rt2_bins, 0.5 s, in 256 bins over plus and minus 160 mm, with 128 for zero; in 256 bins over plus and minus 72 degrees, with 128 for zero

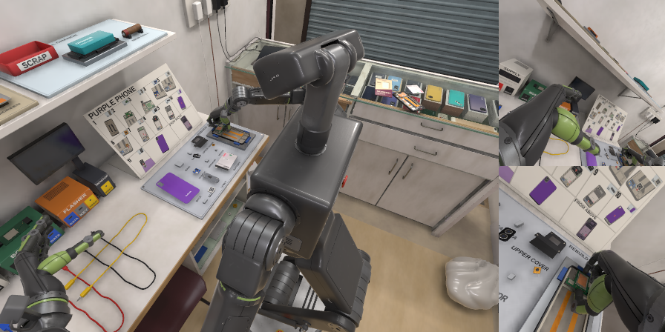R 501 -306 17, 1 3 -100, 100 4 1, 22, tips 17 21 107, 17 72 108, 6 44 66, -10 42 59, -22 40 54. L 386 374 309, 29 -94 -18, -95 -28 -11, 96, tips 15 12 123, 21 -106 124, 4 -106 125, -13 -107 122, -28 -104 102. Base. Camera -57 413 773, 33 -58 -75, -88 -48 -1

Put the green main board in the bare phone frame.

0 128 128 127 128 128 128 191 128 124 129 128 133 128 128 128 128 128 128 128 128 128 128 128 128 128 128 128 128 0 128 128 128 128 128 128 128 128 128 128 128 128 128 128 128 128 128 128
